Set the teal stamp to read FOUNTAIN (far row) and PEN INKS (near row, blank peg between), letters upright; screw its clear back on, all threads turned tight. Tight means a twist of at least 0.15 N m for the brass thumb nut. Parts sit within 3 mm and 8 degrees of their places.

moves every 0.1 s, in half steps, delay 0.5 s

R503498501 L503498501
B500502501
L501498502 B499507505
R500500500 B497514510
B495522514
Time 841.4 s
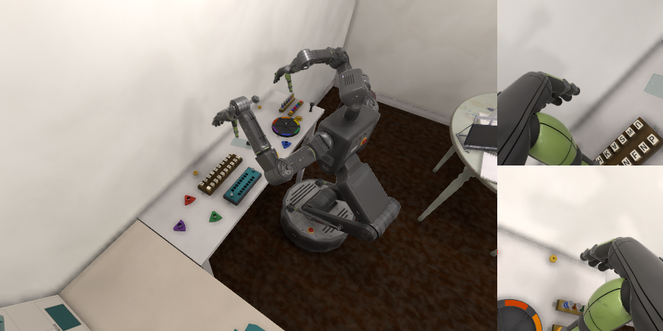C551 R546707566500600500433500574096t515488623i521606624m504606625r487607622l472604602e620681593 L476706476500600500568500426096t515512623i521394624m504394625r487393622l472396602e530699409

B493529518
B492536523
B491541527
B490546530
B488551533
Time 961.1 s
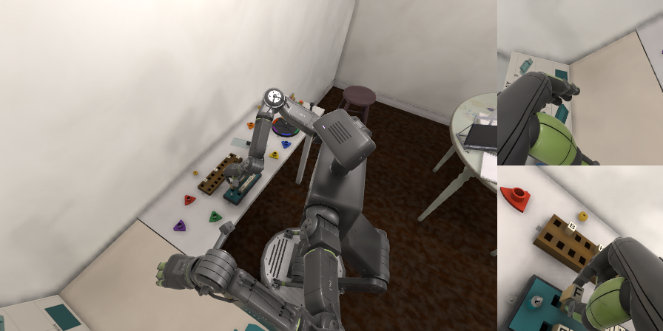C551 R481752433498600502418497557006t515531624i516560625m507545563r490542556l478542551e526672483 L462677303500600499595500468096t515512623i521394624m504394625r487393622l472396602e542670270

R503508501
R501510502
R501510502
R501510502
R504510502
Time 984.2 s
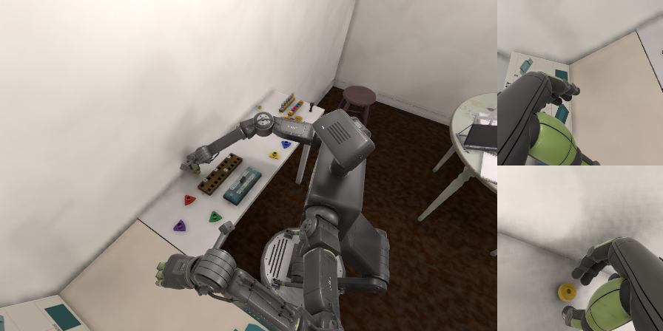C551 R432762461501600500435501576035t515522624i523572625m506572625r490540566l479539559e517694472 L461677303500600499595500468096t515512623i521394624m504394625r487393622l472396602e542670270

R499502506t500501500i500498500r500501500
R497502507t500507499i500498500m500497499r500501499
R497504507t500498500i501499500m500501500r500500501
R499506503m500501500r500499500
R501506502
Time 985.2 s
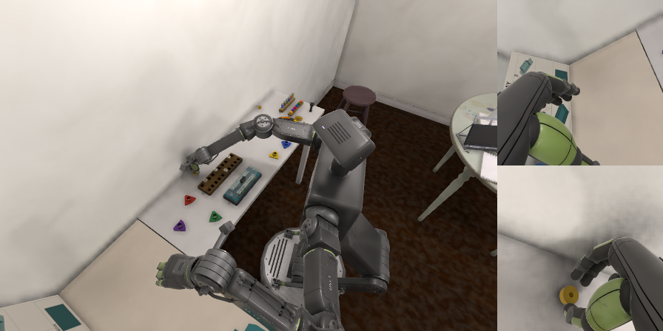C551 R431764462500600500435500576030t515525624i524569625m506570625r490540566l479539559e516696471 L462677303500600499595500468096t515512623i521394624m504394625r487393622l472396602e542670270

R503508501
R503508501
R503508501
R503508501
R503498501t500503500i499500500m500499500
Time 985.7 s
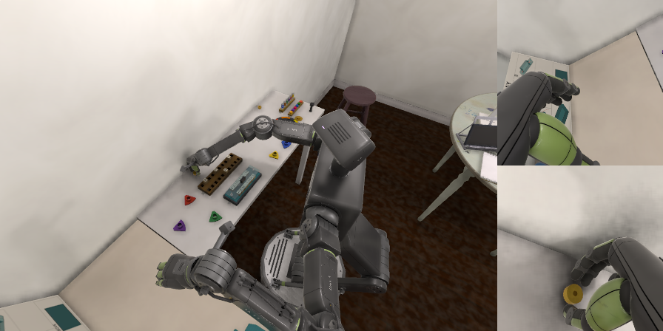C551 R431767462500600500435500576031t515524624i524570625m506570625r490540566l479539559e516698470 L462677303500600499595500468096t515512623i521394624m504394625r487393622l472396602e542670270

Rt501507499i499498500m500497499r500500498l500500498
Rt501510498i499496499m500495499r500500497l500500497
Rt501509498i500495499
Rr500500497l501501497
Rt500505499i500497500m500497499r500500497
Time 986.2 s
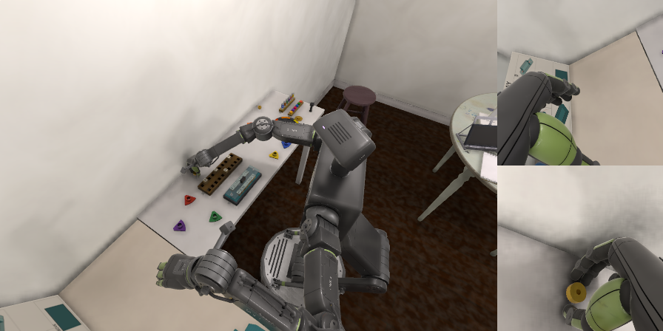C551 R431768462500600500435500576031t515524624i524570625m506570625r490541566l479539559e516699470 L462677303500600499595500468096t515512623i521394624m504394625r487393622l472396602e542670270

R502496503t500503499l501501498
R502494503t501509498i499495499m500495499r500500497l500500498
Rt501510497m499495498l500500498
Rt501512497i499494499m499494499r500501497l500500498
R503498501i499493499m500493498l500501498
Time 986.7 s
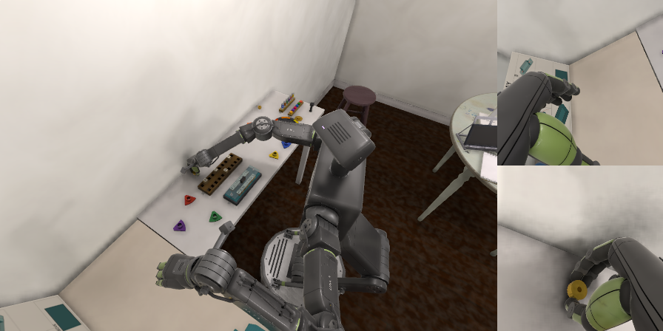C551 R431768462500600500435500576019t516532623i524566624m506566624r490540562l479540556e516699470 L462677303500600499595500468096t515512623i521394624m504394625r487393622l472396602e542670270

Rr499501498
R503492501t501512497i499492498m500493498r499501498
R503482501t501513496i499492498l500501499
R501466502t501514496m500493498r500501499
R503444501
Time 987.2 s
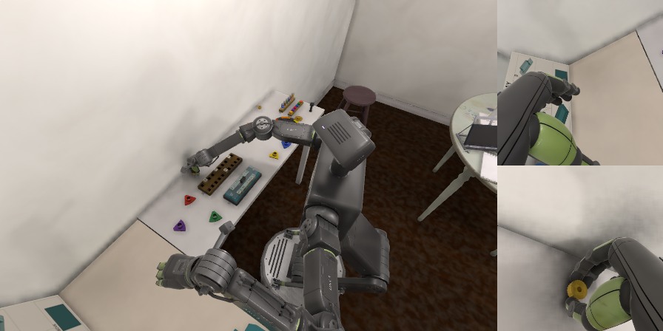C551 R431768462500600500435500576017t516533623i523566625m506565624r491541558l479540552e516699470 L462677303500600499595500468096t515512623i521394624m504394625r487393622l472396602e542670270

R509428499500498500500
R520426490500490500500
R534438476500480500500
R552458462500470500500
R567478452500462500500
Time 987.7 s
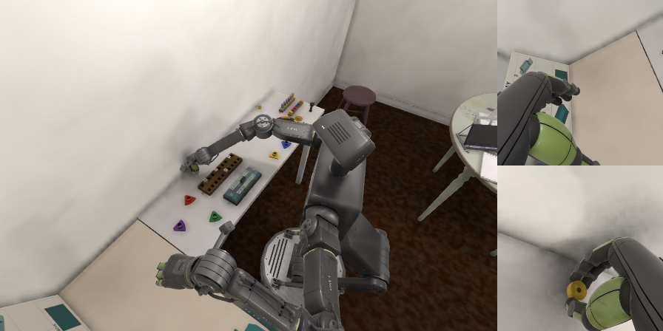C551 R431763462500600500435500576017t515533623i523565625m506564625r490542556l478542551e516697471 L461677303500600499595500468096t515512623i521394624m504394625r487393622l472396602e542670270

R574490445500454500500
R576496444500452500500
R576498444500452500500
R577498443499450498500
R576498441499450498500
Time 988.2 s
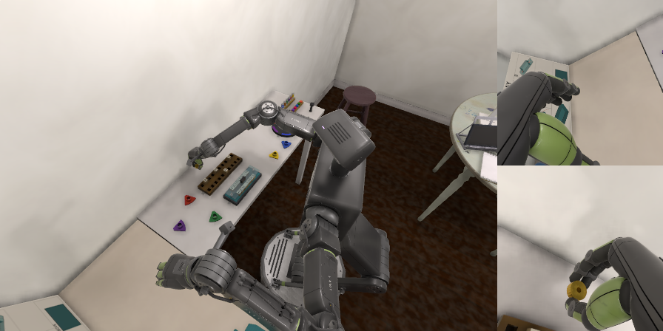C551 R439748456500600500423500564017t515533623i523565625m507564625r490542556l478542551e521685480 L462677303500600499595500468096t515512623i521394624m504394625r487393622l472396602e542670270

R576498441499450498500
R577498443500452500500
R574500445498454501500
R563508454497462499500
R548514464499472498500
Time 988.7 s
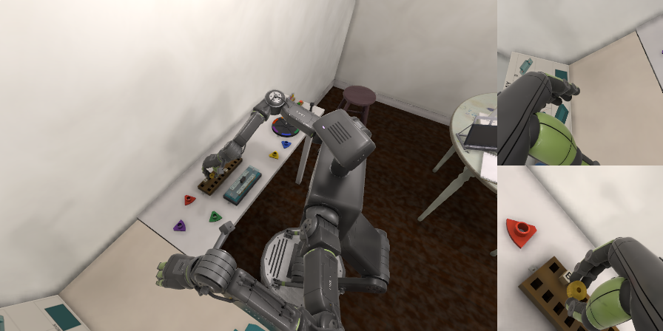C551 R459748440500600501403500524017t515533623i523565625m507564625r490542556l478542551e529680492 L462677303500600499595500468096t515512623i521394624m504394625r487393622l472396602e542670270

R529514479500484500500
R515512490500490500500
R506506498
hold
hold
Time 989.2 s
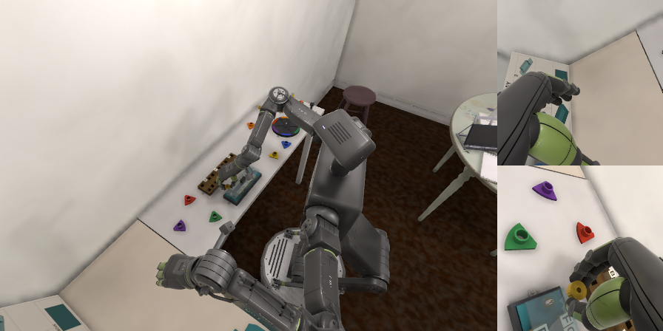C551 R478749425500600500401500484017t515533623i523564625m507564625r490542556l478542551e533679497 L462677303500600499595500468096t515512623i521394624m504394625r487393622l472396602e542670270

R503498501t503514496m499492497r500501500
R506502501
R506506501
R504508502
R503508501
R503506501
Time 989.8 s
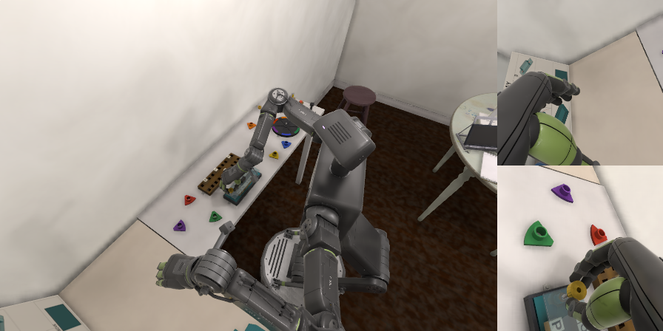C551 R480752423500600500403500478017t515533623i523564625m507564625r490542556l478542551e533681497 L462677303500600499595500468096t515512623i521394624m504394625r487393622l472396602e542670270

R503506501
R501508502t500514495m500494497
R501508502e496498493
R503508501e497498495
R503506501
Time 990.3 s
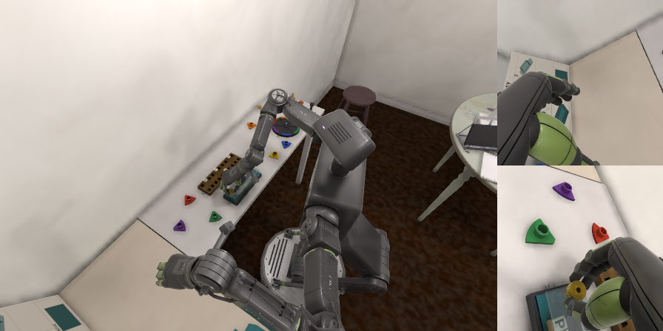C551 R481753423500600500403500478017t517533624i523565625m506563625r490543556l478542551e532682497 L462677303500600499595500468096t515512623i521394624m504394625r487393622l472396602e542670270

R501498502
hold
hold
R503498501
hold
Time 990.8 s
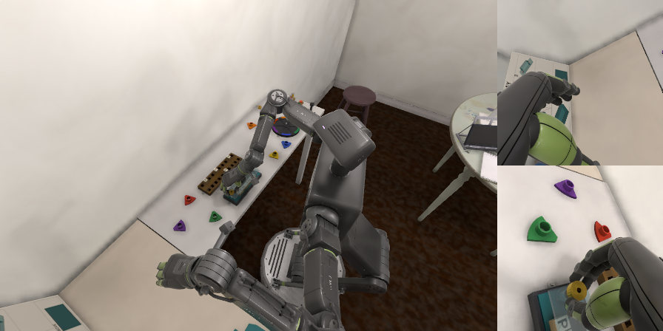C551 R481755423500600500403500478017t516532624i523564625m506563624r490543556l478542551e532682497 L462677303500600499595500468096t515512623i521394624m504394625r487393622l472396602e542670270

hold
R501498502t500511496i499494498m500495498
Rt500504499i500498500m500498500
R498496501t500499500i500501500m500501500
Ri500501500
R498496501t500498500i500503500m500503500
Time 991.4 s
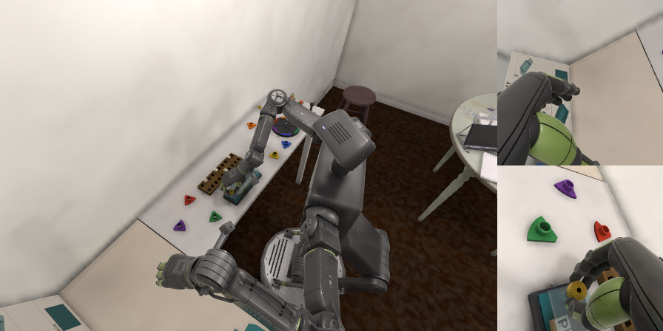C551 R481755423500600500402500478017t516532623i523564625m506564624r490543556l478542551e532682497 L462677303500600499595500468096t515512623i521394624m504394625r487393622l472396602e542670270

Ri500503500m500503500
Rm500502500
hold
hold
R501496502t499499500m501501501r500497510l501497509
R501494502t499503499i500498499m500499500r500497509l501497508
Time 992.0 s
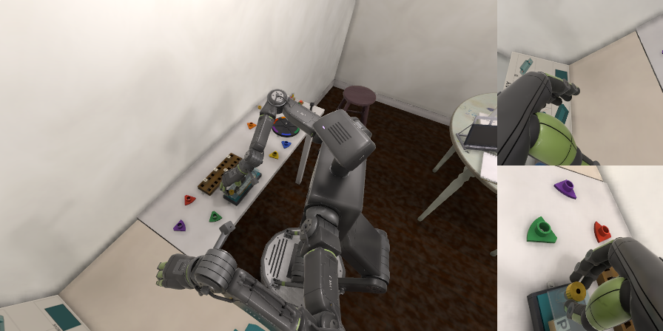C551 R481755423500600500403500478021t516529624i523566625m506565624r490543556l478542551e532682496 L462677303500600499595500468096t515512623i521394624m504394625r487393622l472396602e542670270

R501496502t500508498i500496499m500497499r500499505l500499505
Rt501513497i499494499m500495498r500500497l500501498
Rr500500497
Rm500497499r500500497
R498496501t500511497i500496499r500500497l501501498
Rl500501498
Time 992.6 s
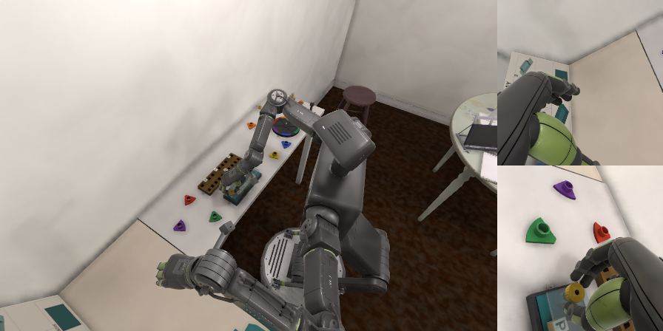C551 R480755423500600500403500478025t516528624i523568625m506567625r490540563l479539557e532682496 L462677303500600499595500468096t515512623i521394624m504394625r487393622l472396602e542670270

Rm500497500r500501497l500501498
Rt501512497l500500498
R500498500500506500500r500501498l500501498
R500498500500530500500m500497499
R500498500500556500500i499496499r499501499l500501499
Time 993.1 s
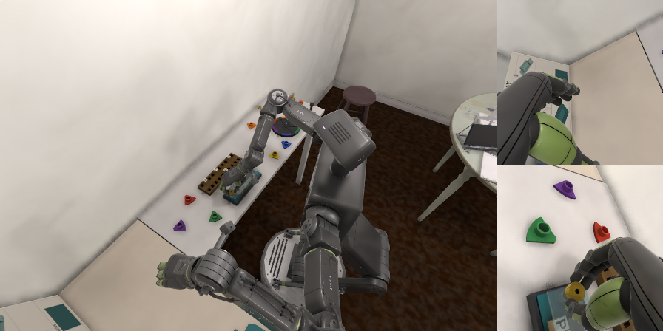C551 R481755423500600500403500478018t516531623i523564625m506564624r490540561l479540555e532682496 L462677303500600499595500468096t515512623i521394624m504394625r487393622l472396602e542670270

R500498500500578500500
R500498500498590501500r499501499
R500498500498594501500r500501499
R501498502499596498500
R501498502499596498500
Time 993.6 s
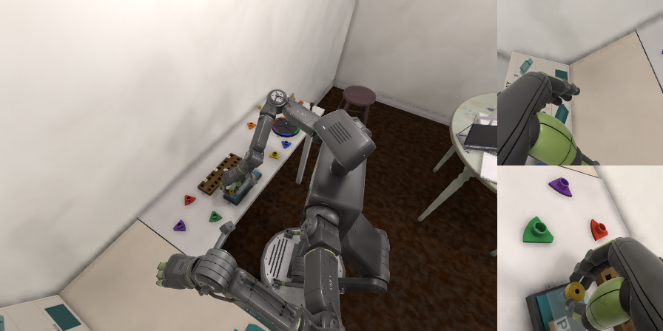C551 R481755423500600500402500482018t516531624i523564625m506563624r490541557l478541552e531682495 L462677303500600499595500468096t515512623i521394624m504394625r487393622l472396602e542670270

R501498502500596500500t503512497i500495499m500495498
R502500503502596499500
R502500503500594500500
R502498503499594498500
R504500502499594498500
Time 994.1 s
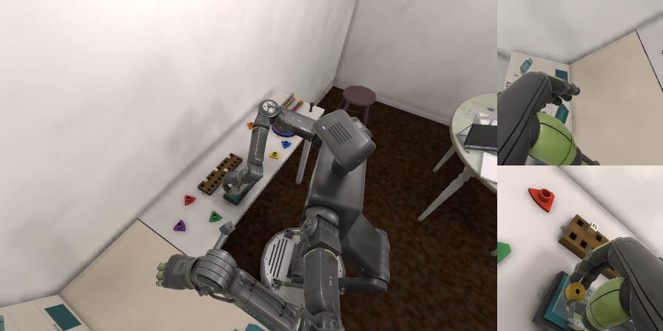C551 R480754423500600499421501561017t514531624i523564625m506564624r490543556l478542551e520685479 L462677303500600499595500468096t515512623i521394624m504394625r487393622l472396602e542670270

R504500502502594499500
R504500502502592499500t504513497
R503498501500592500500
R504498502498594501500
R502500503500594500500
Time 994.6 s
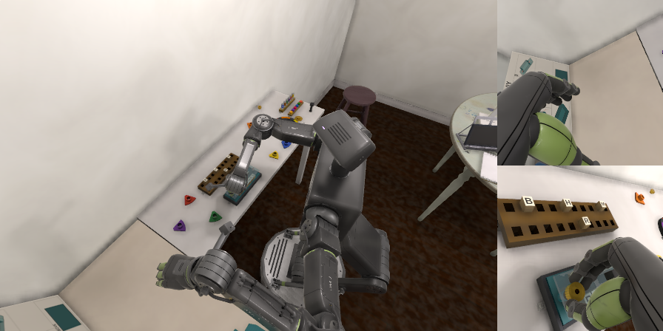C551 R480754423499600499497501600017t515531624i524563625m506563624r490543556l478542551e515692464 L462677303500600499595500468096t515512623i521394624m504394625r487393622l472396602e542670270

R502500503500592500500
R504500502500592500500
R504500502498594501500
R502498503498594501500m500497499
R502498503498594501500
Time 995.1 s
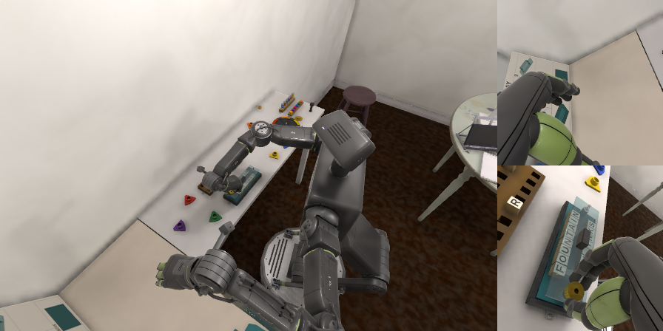C551 R480754423499600500575501566017t516531624i524564625m506563624r490543556l478542551e513694456 L461678303500600499595500468096t515512623i521394624m504394625r487393622l472396602e542670270

R504498502500594500500
R504498502500594500500
R504498502498596501500
R504498502498594501500
R503498501498594501500t502511496
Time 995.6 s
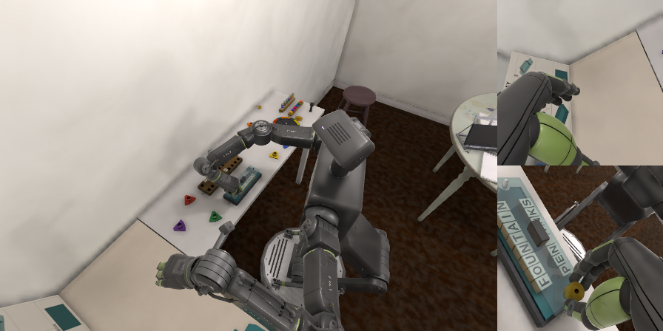C551 R480754423499600501600501494017t516531625i524564625m506562624r490543556l478542551e515698464 L461677303500600499595500468096t515512623i521394624m504394625r487393622l472396602e542670270

R503496501499588503500t501505499i499498500m500498500
R503496501499578503500t500499500i500501500m500501500
R502496499498552501500t500497500i500502500m500503500
Rt500496500i500504500m500504500
Rt500491500i500508500m500507500r500499502l500499501
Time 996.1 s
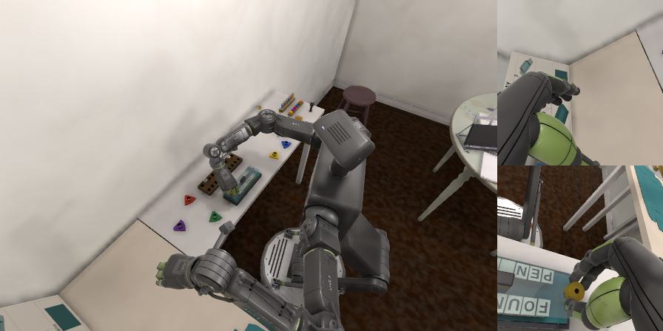C551 R480754423501600502552501415017t516532624i524564625m506563624r490543556l478542551e523699485 L462677303500600499595500468096t515512623i521394624m504394625r487393622l472396602e542670270

Ri500505500r500498506l501498505
Rt500495500r500500505l500499504
R504498502498490501500i500501500m500502501r500499503l501498504
R504498502500460500500r500500502l501498503
R503500501501428502500r500500502l501499503
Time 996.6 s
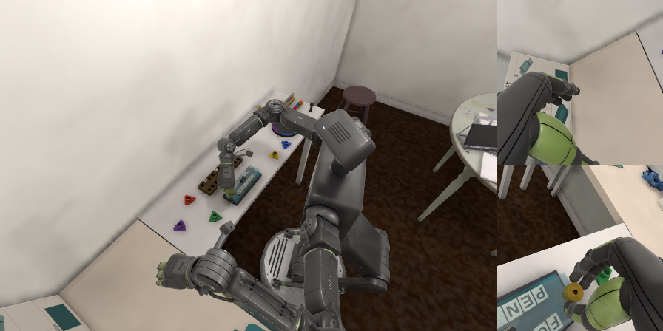C551 R480754423501600501498501400022t515529625i524566625m507565624r490543556l478542551e530696497 L462677303500600499595500468096t515512623i521394624m504394625r487393622l472396602e542670270

R502500499501404502500r500500503
R503500501500388500500
R504500500500384500500r500500502l500500501
R504498500500382500500r500500502l500500501
R504498502501384502500r500499501
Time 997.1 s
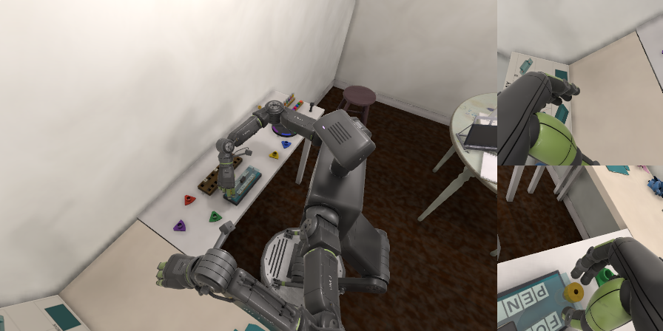C551 R480754423501600501511501401036t515521625i524572625m507572625r490541562l479539557e529697495 L462677303500600499595500468096t515512623i521394624m504394625r487393622l472396602e542670270

R504498502503382501500r500499501
R504498502503382501500
R503498501501382502500e493466448
R502498503501384502500
R502498503501384502500e500476493
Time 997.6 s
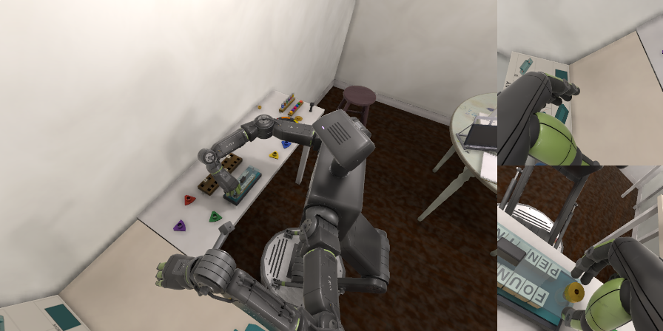C551 R480755423499600500589501455036t515521625i524572625m507572625r490541565l479539559e517700471 L461678303500600499595500468096t515512623i521394624m504394625r487393622l472396602e542670270

R504500502501384502500e502488511
R501500502501384502500e506490527
R501500502501384502500e508498542
R501496502500384500500
R503496501500384500500
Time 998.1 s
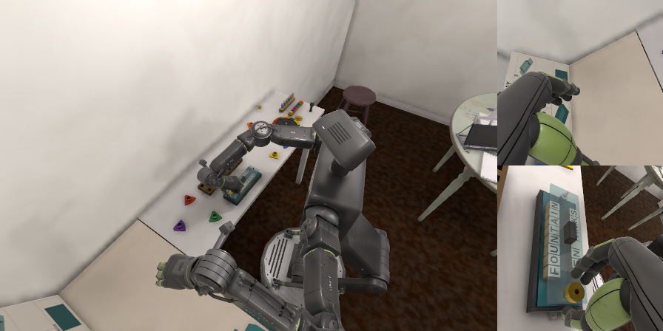C551 R480755423499600500581501558036t515521625i524572625m507572625r490540566l479539559e513693456 L462677303500600499595500468096t515512623i521394624m504394625r487393622l472396602e542670270

R503496501501384502500e523472569
R503498501501384502500
R501500502500384500500t500506500i500495500m500495500
R501498502500384500500
R502498503500388500500i500495500m500494500
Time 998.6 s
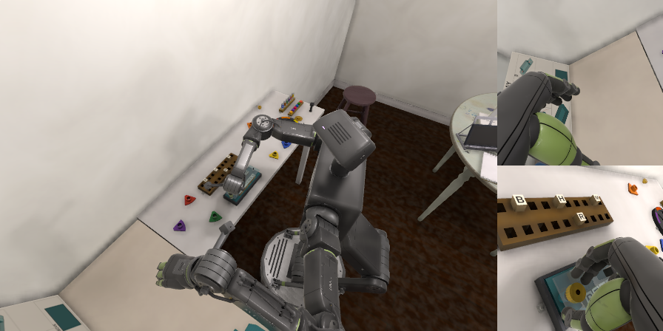C551 R480755423500600499486501599036t515521625i524572625m507572625r490540566l479539559e515690465 L462677303500600499595500468096t515512623i521394624m504394625r487393622l472396602e542670270

R502496503500400500500t500505500i500495500m500494500
R501498502498424501500t500505500i500495500m500494500
R500498500498460501500t500505500i500495500m500494500
Rt499500500i500495500m500499500
Rt500504499i499498500m500498499
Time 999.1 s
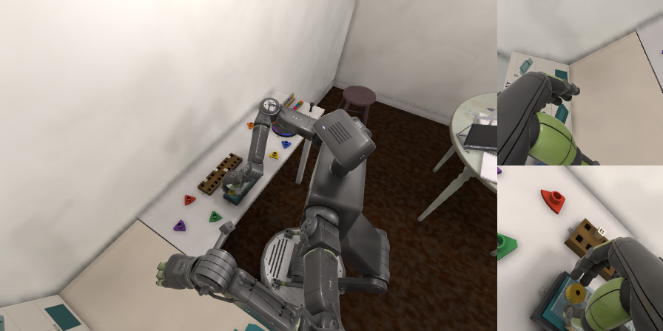C551 R480755423501600499410501544031t515524625i524570625m507570626r490540566l479539559e524684486 L462677303500600500595500468096t515512623i521394624m504394625r487393622l472396602e542670270

Rt500510497i499497499m500496498r500500498l500500498
R502500503500508500500t501516495i499496498m499493497r500500497l501500497
R501498502498534501500t501514496i499495498r500500497
R501498502498562501500t500509497i499496498m500495498r500500497l501501497
R502498499500582500500t501509498i499496499r500500497
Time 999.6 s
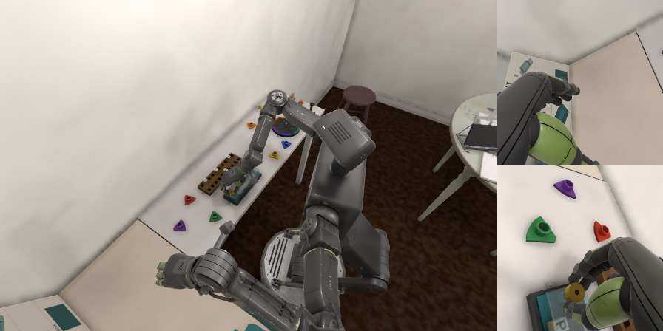C551 R480755423501600500402501478019t515528625i524563626m507562626r490540566l479539559e532683497 L462677303500600499595500468096t515512623i521394624m504394625r487393622l472396602e542670270

R502498499500592500500t502511497i499495499m500494498r500500497l500500498
R503498501500594500500t502513497r500500497l500500498
R503498501500594500500t503514496i499495498m499493497l500500498
R503498501500594500500r500501497l500501498
R503500501500596500500m500493497l500501498
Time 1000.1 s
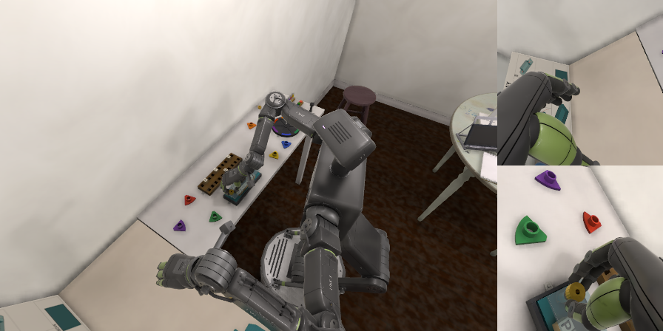C551 R481755423501600499400501502017t515531624i524563625m506562625r490540563l479539556e529684493 L462677303500600499595500468096t515512623i521394624m504394625r487393622l472396602e542670270

R503498501499594498500t502513496
R503498501499594498500t502509498i499496499m500495498r499501499l500501499
R504500502499594498500
R504500502499594498500t502510497i499495499r500501499
R504500502499592498500t501512497m500494498r500502499
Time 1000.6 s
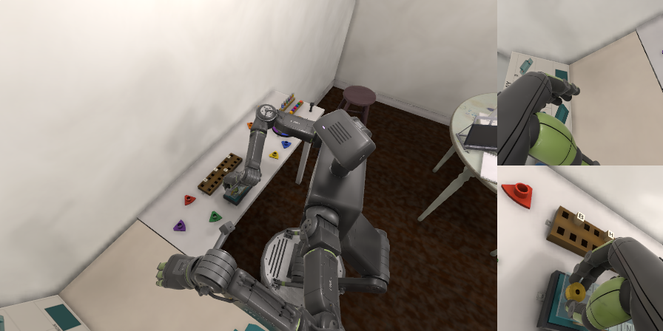C551 R480755423499600499430500571017t515531624i524562625m506562625r490540559l479540553e518688475 L462677303500600499595500468096t515512623i521394624m504394625r487393622l472396602e542670270

R503498501500594500500t501514496i499494498m500494498
R504498502500592500500
R504500502500594500500
R504500502500594500500t501513496
R504498502500594500500
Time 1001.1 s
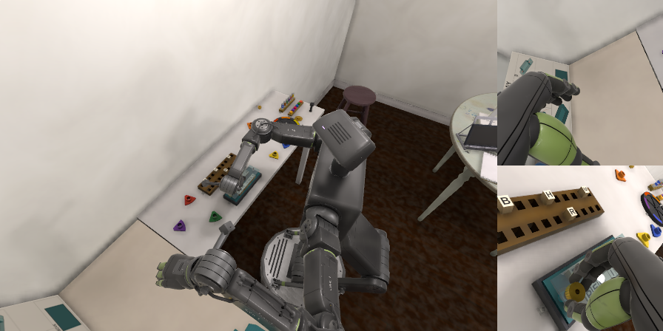C551 R480755423499600499519501598017t516530624i524563625m506561625r490541557l478541551e514695461 L461677303500600499595500468096t515512623i521394624m504394625r487393622l472396602e542670270

R502498503499592498500
R502498503500592500500
R504498502498594501500
R504498502498594501500
R502498503500592500500
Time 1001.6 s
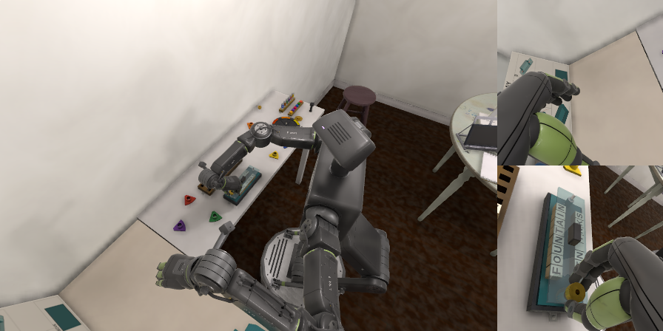C551 R480755423499600501583501556017t515530624i524562625m506561625r490543556l478541551e513696457 L461678303500600499595500468096t515512623i521394624m504394625r487393622l472396602e542670270

R502498503500594500500
R502498503499594503500
R502496503499594503500t504514496
R502496503499594503500t503511497i499496499m500495498
R501496502498586501500t501504499i500498500m500498499
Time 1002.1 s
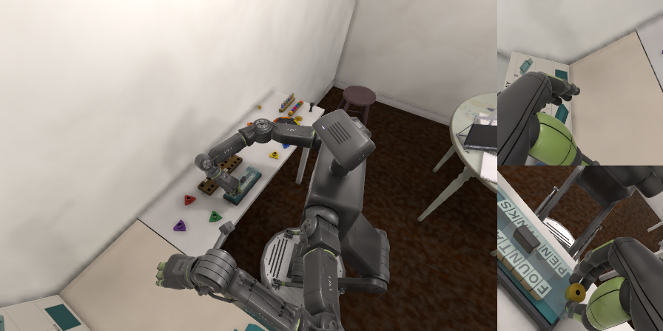C551 R480755423500600501596501472017t514530624i524562625m506561625r490543556l478541551e516700469 L462677303500600499595500468096t515512623i521394624m504394625r487393622l472396602e542670270

R501496502498574501500t499499500i500501500m500501500
R503496501499544503500t499497500i500503500m500503500
R503498501499516503500t500495500i500505500m500505500
Rt501492500i500508500m500509499r500499502l501498502
Rt501494500i500506500m500507500r500498506l500498505
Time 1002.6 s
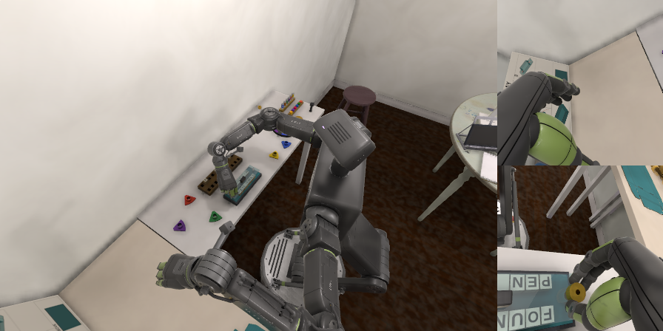C551 R480755423501600502541501409017t514530624i524562625m506562625r490543556l478541551e526700490 L462677303500600499595500468096t515512623i521394624m504394625r487393622l472396602e542670270

Rt501497500r500499504l500498505
R504498502500484500500t501499500r500497504l500499503
R504498502500454500500i500501500r500498504l501500502
R503498501500422500500
R502498499500398500500l501500502
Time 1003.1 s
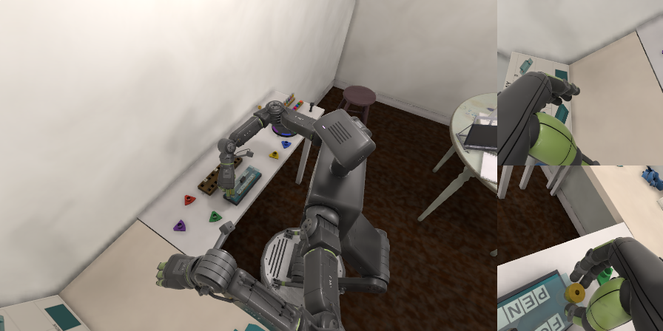C551 R480755423501600501498501400025t514526624i524567625m506566626r490543556l478541551e531698497 L462677303500600499595500468096t515512623i521394624m504394625r487393622l472396602e542670270

R503498498500386500500r500501501l500500502
R504500500500384500500r500501501
R504498500501382502500r500501501
R506498501501384502500l500500501
R504498502501382502500r500500501
